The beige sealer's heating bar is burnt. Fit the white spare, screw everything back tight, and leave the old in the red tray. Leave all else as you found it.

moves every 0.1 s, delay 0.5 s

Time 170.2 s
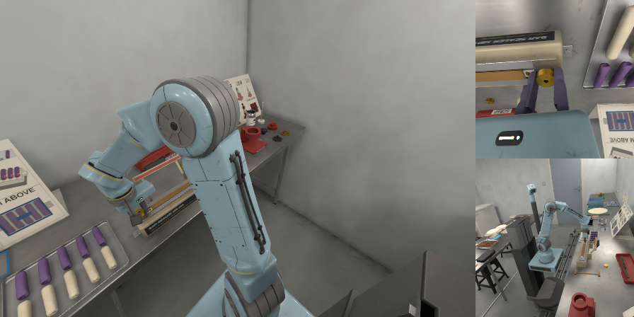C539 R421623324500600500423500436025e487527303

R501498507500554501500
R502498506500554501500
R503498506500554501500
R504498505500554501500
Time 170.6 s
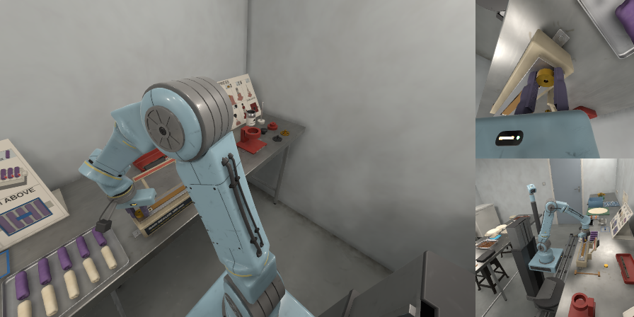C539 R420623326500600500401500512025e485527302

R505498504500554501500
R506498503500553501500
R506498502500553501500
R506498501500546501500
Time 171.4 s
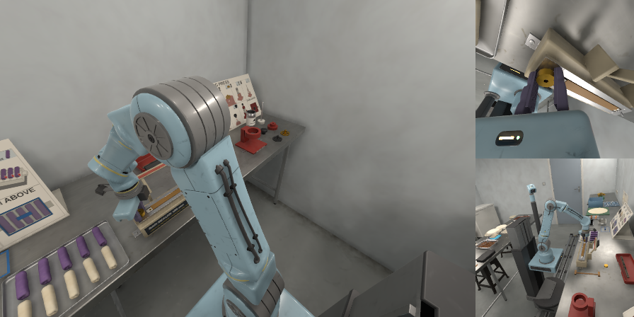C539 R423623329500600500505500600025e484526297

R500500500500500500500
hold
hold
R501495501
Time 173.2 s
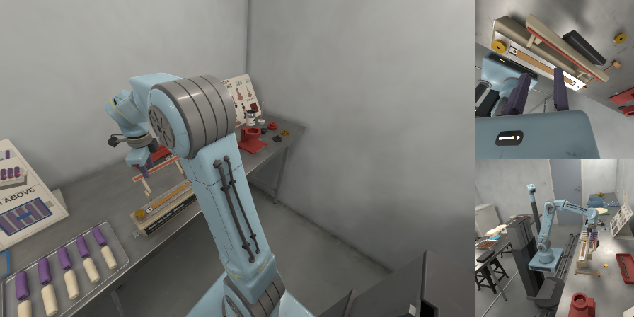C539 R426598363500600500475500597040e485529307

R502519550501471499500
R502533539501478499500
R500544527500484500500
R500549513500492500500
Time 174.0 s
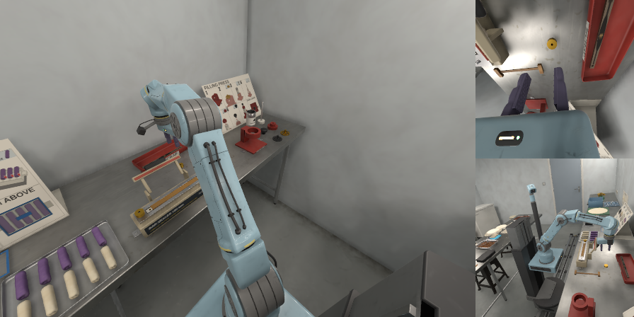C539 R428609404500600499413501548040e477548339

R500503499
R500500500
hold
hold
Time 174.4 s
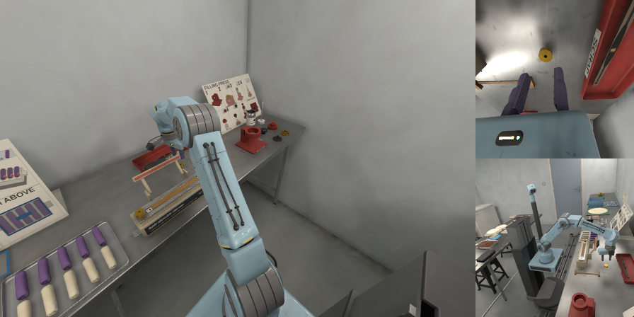C539 R428625405500600500412500547040e476551342

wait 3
R499504500e503501503
R499510500
R500519499
R500524499
R500523499
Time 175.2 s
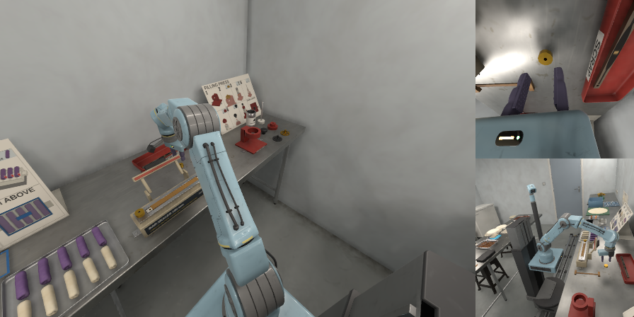C539 R428626405500600500412500547040e476551342

R501517499
R502510499
R503506499
hold
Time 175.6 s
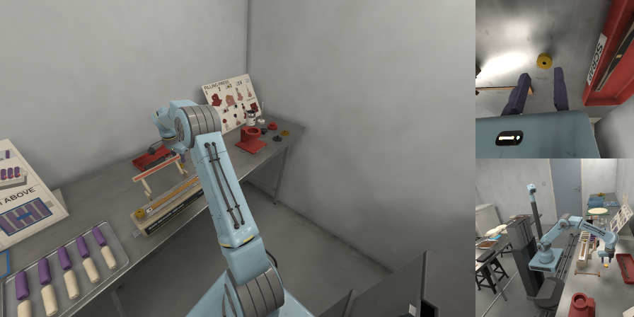C539 R428632405500600500412501547040e475553345

hold
hold
R500500500500499501460
hold
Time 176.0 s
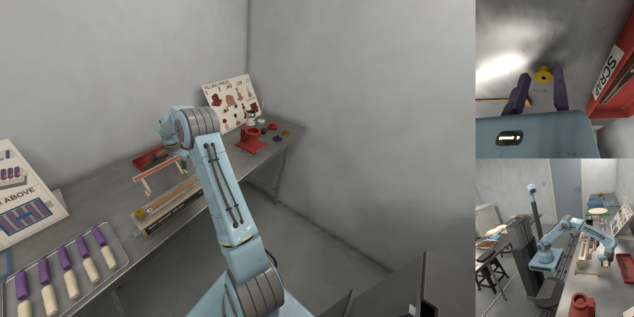C539 R429638404500600500412500547040e475554345

R500500500500500500500
hold
hold
hold
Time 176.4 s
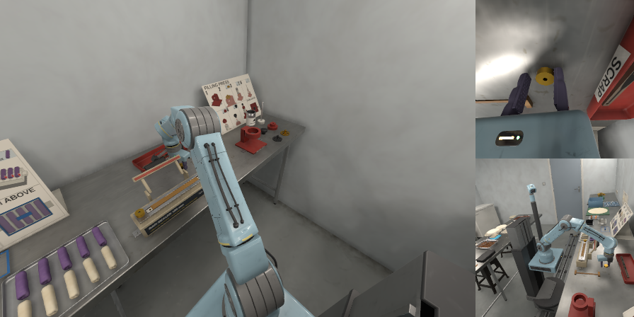C539 R429638404500600500411500546040e476554346

hold
hold
R500493500
R500484500
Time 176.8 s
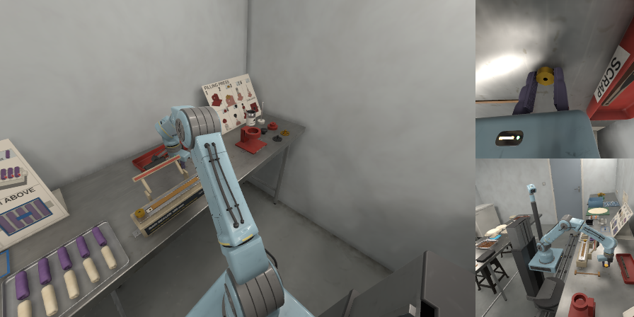C539 R429638404500600500411500546027e476554346

R500470500
R501459499500498500500
R506452495500487500500
R512452491500474500500
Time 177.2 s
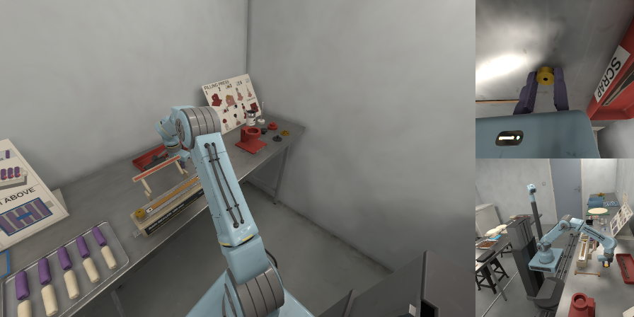C539 R429638404500600500411500546026e476554345

R517462487500462500500
R520475484500453499500
R522485483500449499500e527484488
R523491482500449500500
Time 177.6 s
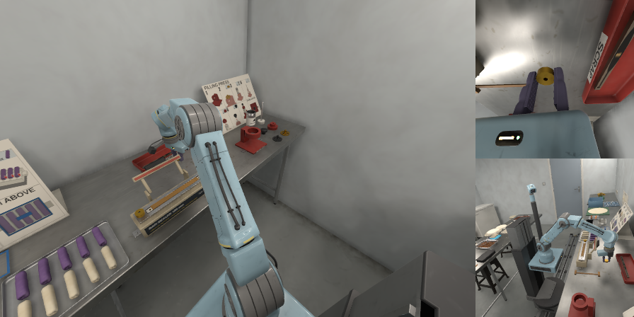C539 R430621404500600500408500539026e478548341

R522496483500449500500
R521498482500449499500
R522501483500448499500
R523503483500449499500
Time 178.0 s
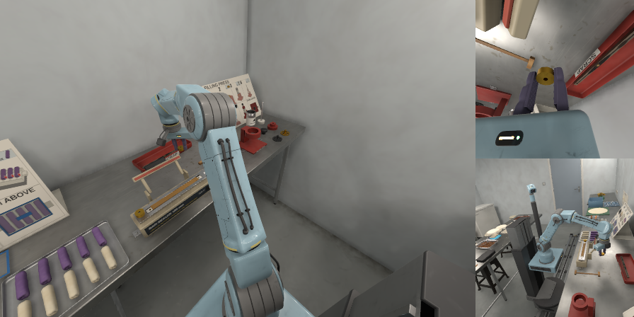C539 R439608396500600500406500465026e489540335

R522504483499450500500e522491489
R522505483499449500500e522492489
R523506484500449500500e520493487
R522505482500449500500e519493485
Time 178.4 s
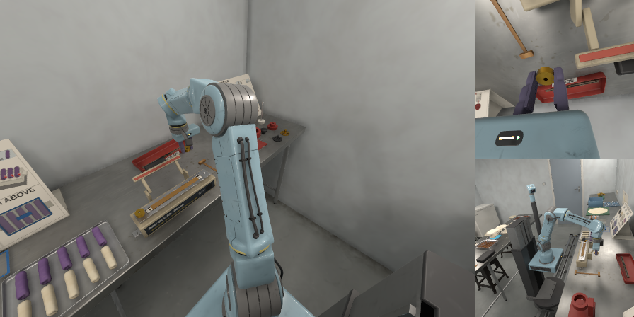C539 R448608390500600500448500414026e498535329

R522505483500450500500
R521506484500451500500
R519509485499455499500
R517512486499460499500
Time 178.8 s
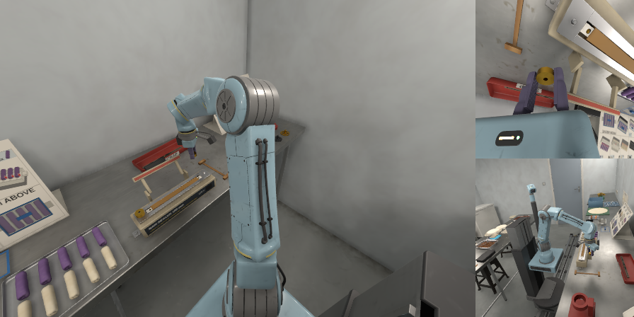C539 R457610383500600500522500402026e508531324

R511515492500475500500
R505514497500490501500
R500511500
R500506500
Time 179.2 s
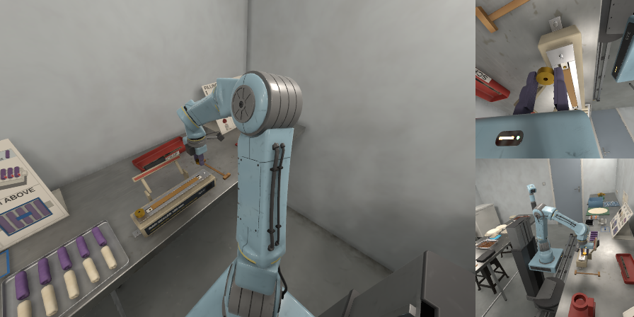C539 R467613375501600500585499448026e514529318

R500505500
R500506500
R500509500
R500511500
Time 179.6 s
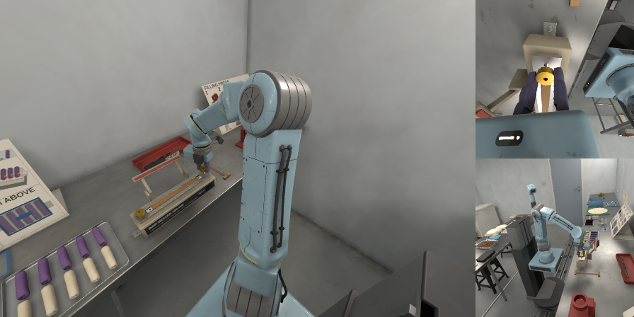C539 R469618373500600500592500462026e516529318

R501511501
hold
hold
R500503498500516499500
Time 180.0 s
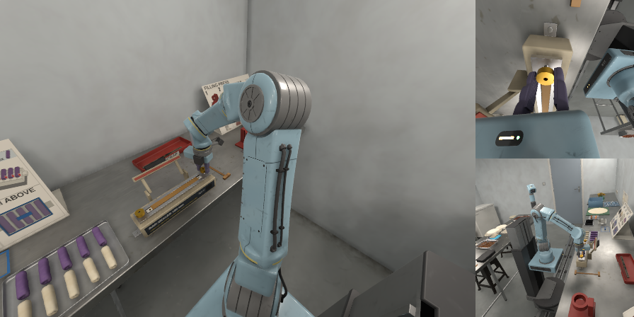C539 R469619374499600501592501462027e516529319

R499502497500532499500
R498502496500543500500
R497502496500549500500
R496502497500553500500e490498496
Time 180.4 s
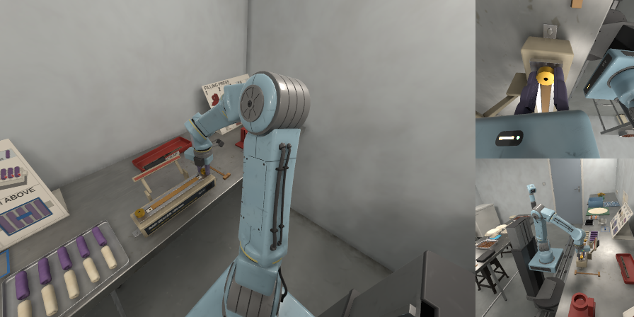C539 R469621374499600500591500459025e516530320

R495502497500554500500e491499497
R495501499500553500500
R494501500500553500500
R495501501500553500500
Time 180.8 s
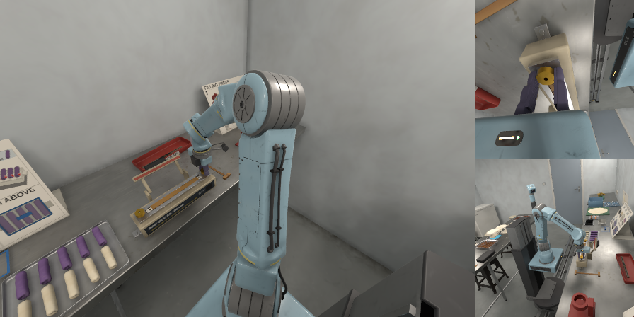C539 R468621372500600500548500412025e512528317

R495501502500554500500
R495501503500554500500
R496501504500553500500
R497501504500552501500
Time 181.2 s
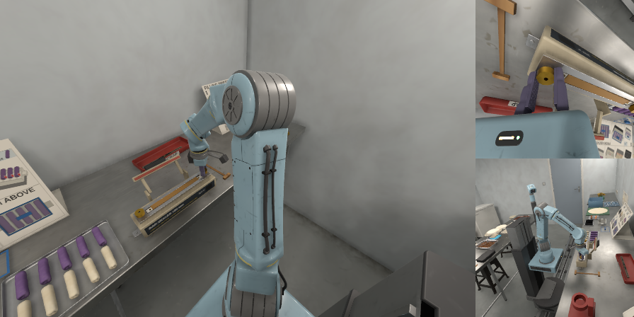C539 R466621372500600500482500402025e508528315

R497501505500553501500
R498501506500554500500
R499501506500555501500
R501500506500556501500e496500501
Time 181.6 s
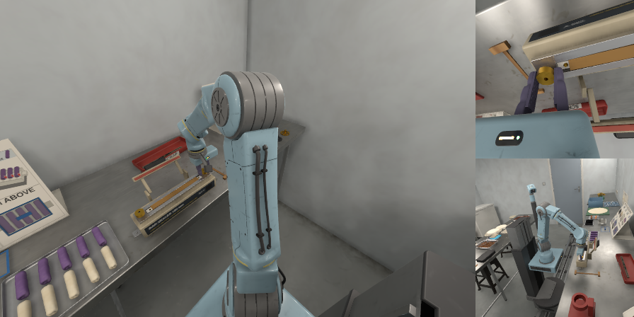C539 R464621373500600500418500443025e504528315

R502500506500556501500e496500501
R503500505500556501500e495500500
R504500504500554501500e495500498
R504500504501554501500e495500497
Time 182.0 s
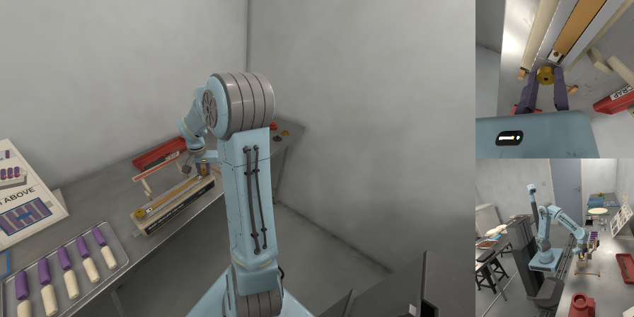C539 R463621376500600500402500519025e500528315

R505500503501555501500
R505500502500554501500
R505500500501554501500
R505500499501554500500
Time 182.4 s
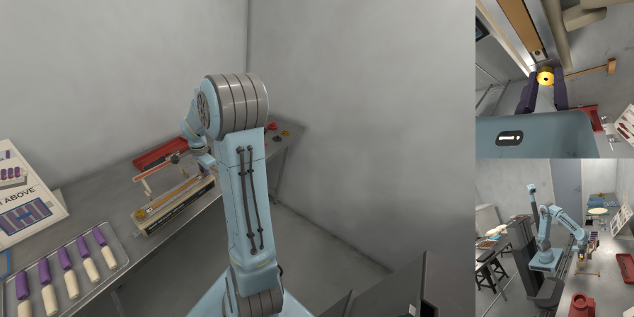C539 R465621378500600500456500590025e498528315

R505500498500553500500
R504500498500549501500
R503500498500541500500
R502500499500529500510
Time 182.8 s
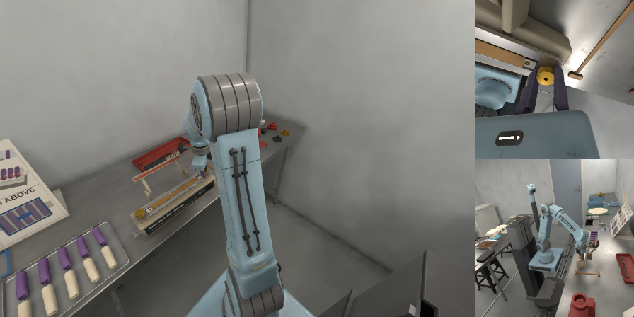C539 R467621378500600500525500597025e496528313

R501500500501515500500
hold
R500500499500500500500
hold
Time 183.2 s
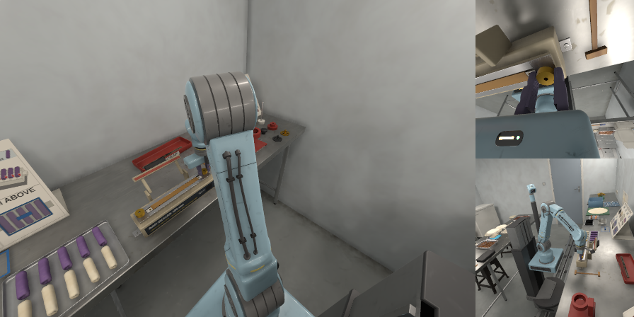C539 R469621377501600500582500557025e494528311

hold
R501500503500484500500
R500500505500468500500
R498500506500456500500e506502508
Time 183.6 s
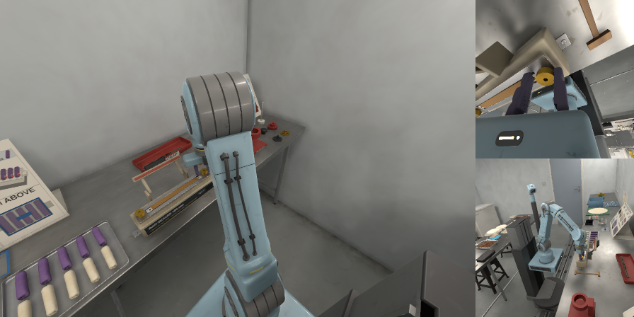C539 R469621377501600500589499546035e494527310

R495500505500449500500e507502509
R494501504500446500500
R492501502500446500500
R491500500500446499500
R492500499500446499500
